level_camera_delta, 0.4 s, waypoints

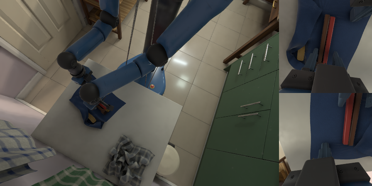R -230 725 275, 18 98 -9, -45 0 -90, 0. L -173 705 155, -9 99 4, 64 3 77, 46. Base. Camera 1521, 8 95 30, 100 -8 0

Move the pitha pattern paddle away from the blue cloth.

R501503500500500500500 L494489455490505498490 B500500500
